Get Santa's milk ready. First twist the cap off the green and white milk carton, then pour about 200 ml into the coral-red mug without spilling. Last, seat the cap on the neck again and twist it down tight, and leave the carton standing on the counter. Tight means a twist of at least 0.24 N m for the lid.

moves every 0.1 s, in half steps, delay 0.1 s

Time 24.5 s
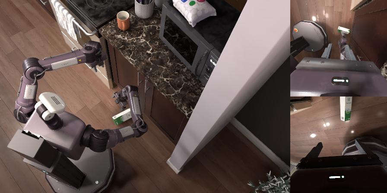C564 R455955456466594509551526418110e496881380 L433849468500600500575500566043e365776419

R499502498
hold
hold
R498500499
hold
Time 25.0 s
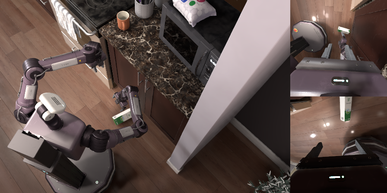C564 R455956456466594509551526418110e496881380 L433849468500600500575500566043e364777419

R498502499 L499502498
R498508499e497508503 L499510498e505512504
R498516499e499518504 L498518499e506522502
R501524498e499528504 L496524499e506530502
R501530498e499534504 L496530499e504538501
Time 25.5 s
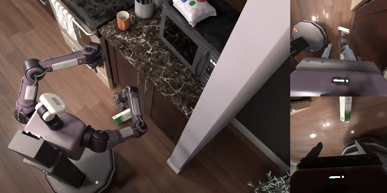C564 R455958456466594509551526418110e496883380 L433852468500600500575500566043e365779419

R498538499e499540504 L499538498e503544503
R498546499e497544503 L498546499e505546504
R500552500e495546503 L498552499e504546507
R500548500e495544503 L496550499e504546507
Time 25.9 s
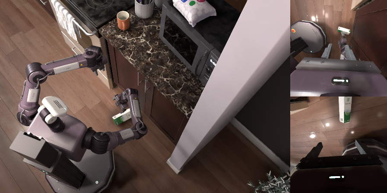C564 R455967456466594509551526418110e496892380 L433860468500600500575500566043e364787419

R498540499e497542503 L499542498e503544503
R498536499e499540504 L499538498e504544501
R499542498e497542503 L498542499e505546504
R500540500e498542501 L498540499e505544504
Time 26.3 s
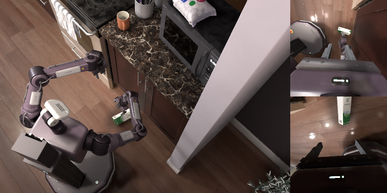C564 R455977456466594509551526418110e496901380 L433871468500600500575500566043e364797420

R500538500e497540503 L498538499e503542503
R498536499e499538504 L496536499e503542503
R499536498e499540504 L496536499e504542501
R500538500e498542501 L498540499e506544502
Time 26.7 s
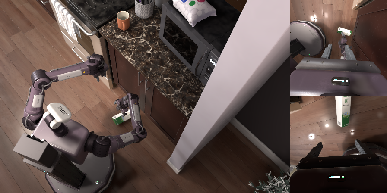C564 R455986456466594509551526418110e496910380 L433880468500600500575500566043e364806420

R500540500e497540503 L498540499e506544502
R498538499e499540504 L498538499e506544502
R498538499e499540502 L499538498e504544501
R499542498e498542501 L499542498e503544503
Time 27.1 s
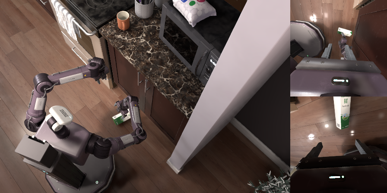C564 R455995456466594509551526418110e496919380 L433889468500600500575500566043e364815420

R501540498e498542501 L498540499e503544503
R500538500e497542503 L498540499e503544503
R500536500e499540504 L498538499e504544501
R498540499e497542503 L498540499e503544503
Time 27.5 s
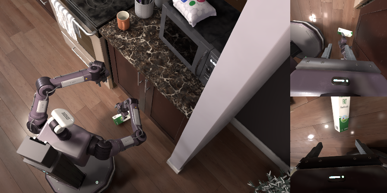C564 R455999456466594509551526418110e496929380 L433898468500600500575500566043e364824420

R498538499e497540503 L498538499e503542503
R498536499e499538502 L499538498e503542503
R500538500e499540502 L499538498e503542503
R501538498e499540502 L498538499e504542501
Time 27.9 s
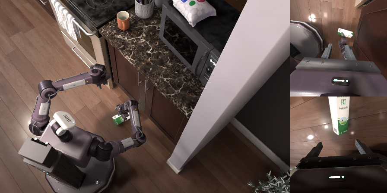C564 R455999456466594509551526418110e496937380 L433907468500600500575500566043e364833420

R500538500e498540501 L498538499e504542501
R500536500e499540504 L498536499e504542501
R498540499e498540501 L498540499e503544503
R500538500e499540502 L498538499e503542503
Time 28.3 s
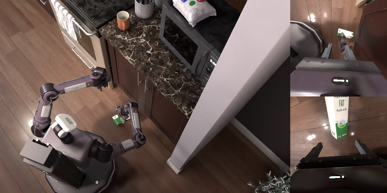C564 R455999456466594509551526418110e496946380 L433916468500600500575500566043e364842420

R500532500e499538502 L499534498e504542499
R500524500e501536502 L498524499e505540495
R501516498e499526502 L498516499e505528497
R501508498e499512502 L499508498e504514501
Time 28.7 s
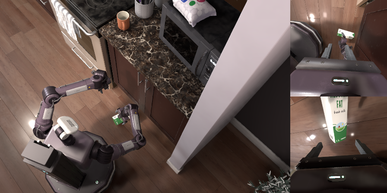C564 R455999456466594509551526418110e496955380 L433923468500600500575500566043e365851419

hold
L498502499
hold
L498500499
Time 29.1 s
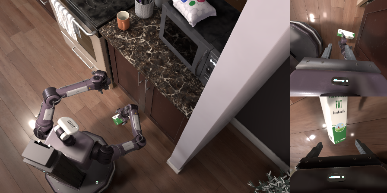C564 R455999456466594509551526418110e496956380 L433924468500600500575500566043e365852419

hold
R500502500502500501497
R505504504503500503500
R511508505509500506500
R518514509518500511496
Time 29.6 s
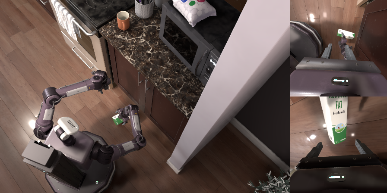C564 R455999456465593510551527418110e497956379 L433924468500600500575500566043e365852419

R524518511523502515500
R531522515527502516497
R533524515529500516500
R535524516530502519497
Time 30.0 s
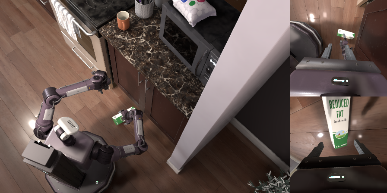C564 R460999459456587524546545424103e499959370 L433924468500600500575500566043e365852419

R534522513530502519500
R532518511527502516497
R524514511522500512500
R515510506513500506497
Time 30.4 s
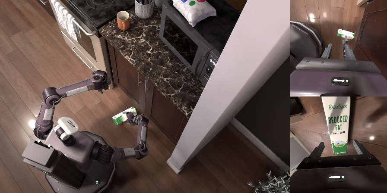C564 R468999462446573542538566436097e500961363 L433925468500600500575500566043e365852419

R507504504508502502500
R504500501504502501497
hold
R500498500500500500497
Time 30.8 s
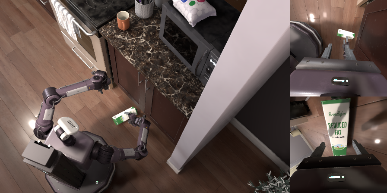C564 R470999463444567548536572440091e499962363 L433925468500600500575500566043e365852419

R498498499
R496500501500500500497
R495504503
R490510508498500499497
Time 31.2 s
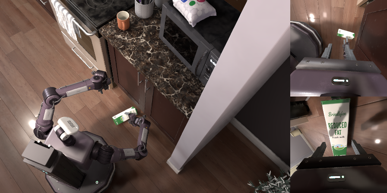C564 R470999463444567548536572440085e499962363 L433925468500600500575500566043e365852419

R484516512
R481522518500500500497
R478526521
R476526520
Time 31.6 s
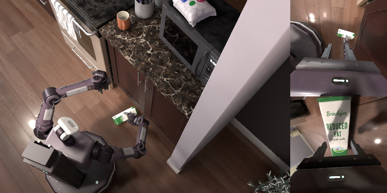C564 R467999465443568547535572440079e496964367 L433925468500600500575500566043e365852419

R476524518
R481520516
R484516512
R489512509501500498497
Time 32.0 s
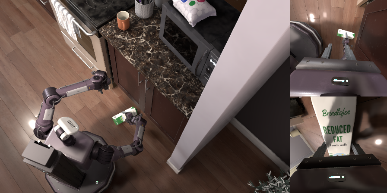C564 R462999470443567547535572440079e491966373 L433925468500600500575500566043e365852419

R492506506
R492506506
R493506504501500502497
hold
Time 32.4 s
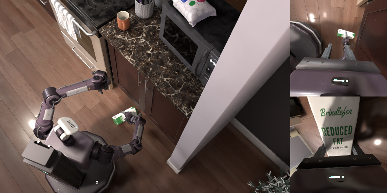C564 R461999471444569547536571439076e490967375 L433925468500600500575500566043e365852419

R495502503504500501497
hold
R498500501502500501497
hold
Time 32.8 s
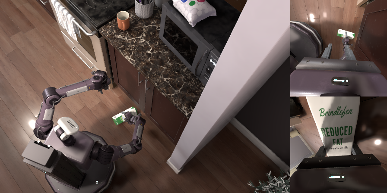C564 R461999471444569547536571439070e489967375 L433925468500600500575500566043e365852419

R497500503502500501497
hold
R495496503
R496490501
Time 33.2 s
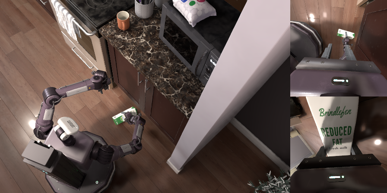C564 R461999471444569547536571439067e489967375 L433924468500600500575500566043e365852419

R492478500
R492462498
R495450496
R496446493
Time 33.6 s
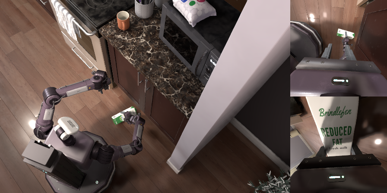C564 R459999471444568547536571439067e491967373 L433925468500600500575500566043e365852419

R495452495502500501500
R497468495
R497480497
Re506494502
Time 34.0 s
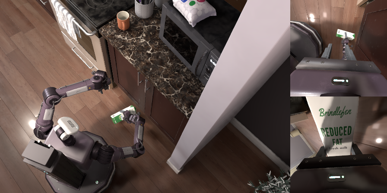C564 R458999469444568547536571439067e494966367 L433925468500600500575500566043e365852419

hold
hold
hold
hold
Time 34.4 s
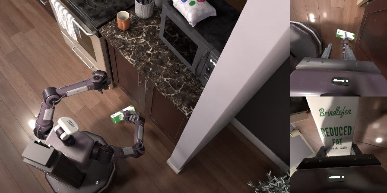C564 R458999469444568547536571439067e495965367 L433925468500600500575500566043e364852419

hold
R501494502
hold
R502494501
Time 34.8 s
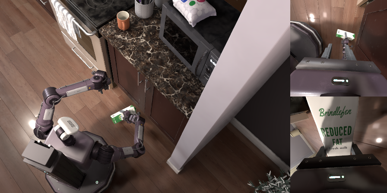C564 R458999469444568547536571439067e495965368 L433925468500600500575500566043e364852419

hold
hold
R498488499505500497500
R496478501508500492500
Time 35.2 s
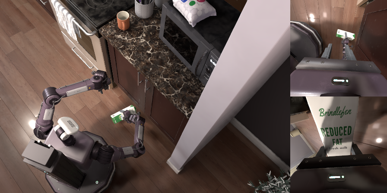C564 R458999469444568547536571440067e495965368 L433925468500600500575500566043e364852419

R492466500511498484500
R487454501515498477500
R481444501519498474500
R481438501522498473500
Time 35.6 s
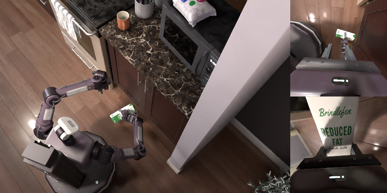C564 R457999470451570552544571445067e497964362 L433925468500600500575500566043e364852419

R481436501521498470500
R481434501521498470500
R479434501522496471500e513488489
R479436501522496471500e512488493
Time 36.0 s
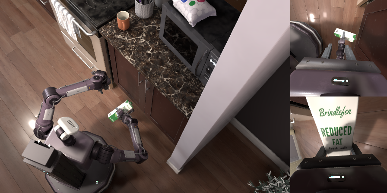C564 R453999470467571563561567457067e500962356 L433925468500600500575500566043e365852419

R479436502520498472500e507492496
R479434502520498472500e502494499
R479434502521498470500e504494501
R479434501521498470500
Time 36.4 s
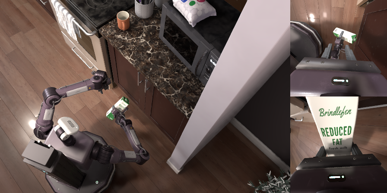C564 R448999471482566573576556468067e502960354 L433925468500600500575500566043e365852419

R479434501522496473500
R479434501522496473500
R479434502521498470500
R477432502522498471500
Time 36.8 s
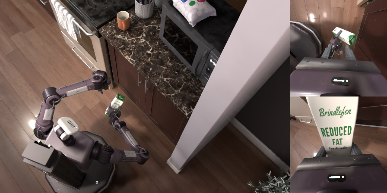C564 R444996471494556582588541478067e503959355 L433925468500600500575500566043e365852419

R477432502522498471500e503488534
R479432501522498473500e500484544
R477430500522498473500e495484555
R477432500521498470500e488484565
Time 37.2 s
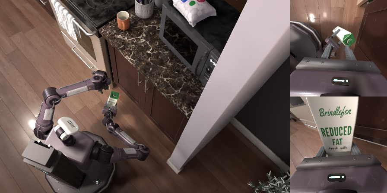C564 R439982471504543590596523484067e503957362 L433925468500600500575500566043e365852419

R479436502520498472500e482486568
R483444502519500476500e479490561
R487458501513500483500e482494545
R492472500509500490500
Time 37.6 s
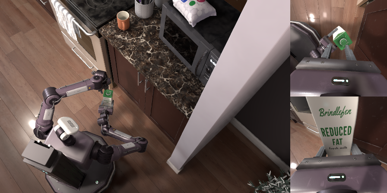C564 R435969471510528595599505488067e500954376 L433925468500600500575500566043e365852419

R496484501505500495500
hold
R498494499
hold
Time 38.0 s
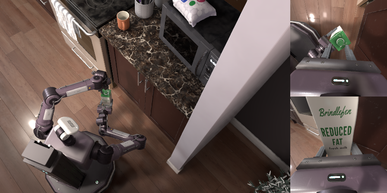C564 R434966472512525596599500488067e498954380 L433925468500600500575500566043e365852419

hold
hold
hold
R499494498
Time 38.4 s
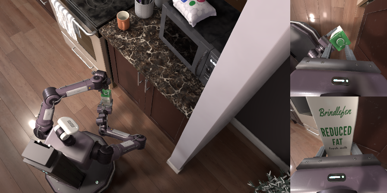C564 R434966472512525596599500488067e498954380 L433925468500600500575500566043e365852419

hold
R499496498
hold
hold
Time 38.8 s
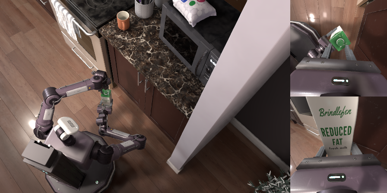C564 R434966471512525596599500488067e498954380 L433925468500600500575500566043e365852419

R499494498 L498496499
R499488498e499492502 L498492499e504496501
R498478499e499482502 L499482498e503486503
R498470499e500474500 L499474498e503478503
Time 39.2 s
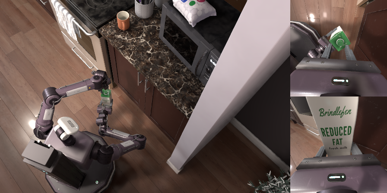C564 R434965471512525596599500488067e498953380 L433924468500600500575500566043e365851419

R498464499e501468498 L498468499e503470503
R499458498e501462498 L498460499e503464503
R499450498e500458500 L499452498e504460501
R499444498e501456502 L499448498e505460497
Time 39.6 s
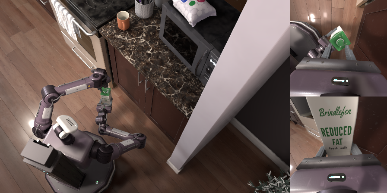C564 R434958471512525596599500488067e498946380 L433917468500600500575500566043e365844419

R498446499e501458502 L498450499e505462497
R500454500e500460500 L498456499e504464501
R498458499e501462498 L498460499e503464503
R498458499e501462498 L498464499e503464505
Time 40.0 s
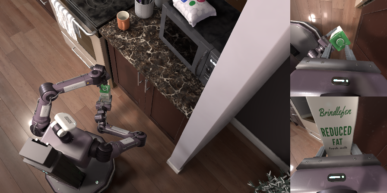C564 R434948471512525596599500488067e498937380 L433906468500600500575500566043e365835418

R499458498e500460500 L498462499e503464503
R499458498e500460500 L499460498e503464503
R499454498e500460500 L499458498e504462501
R498456499e501462498 L498460499e503462503
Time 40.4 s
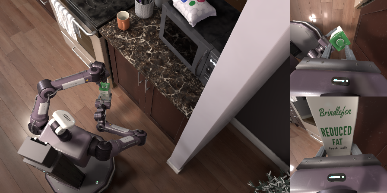C564 R434939471512525596599500488067e498928380 L433898468500600500575500566043e365827418

R498454499e501460498 L498456499e503462503
R499456498e500458500 L499458498e503462503
R499454498e500458500 L499456498e504462501
R499456498e500460500 L498458499e503464503
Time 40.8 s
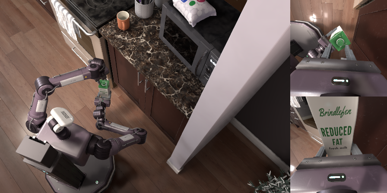C564 R434930471512525596599500488067e498919380 L433889468500600500575500566043e365818418

R499456498e500462500 L498460499e503464503
R498458499e500462500 L499462498e503464503
R496458499e500462500 L497462497e503464505
R497456497e500460500 L496460499e503464503
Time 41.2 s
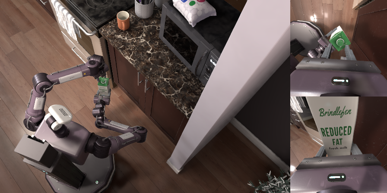C564 R434921471512525596599500488067e498911380 L433880468500600500575500566043e365809418

R499458498e501460498 L498460499e503464503
R499456498e501460498 L499458498e505464504
R499456498e500460500 L499458498e505464504
R496456499e500460500 L498460499e504464501
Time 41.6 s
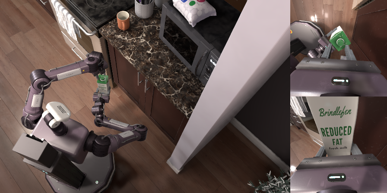C564 R434913471512525596599500488067e498902380 L433871468500600500575500566043e365800418

R498458499e500462500 L498462499e504464501
R499456498e501462498 L497460497e503464503
R499456498e501462498 L497458497e503464503
R497456497e500460500 L498458499e505464504
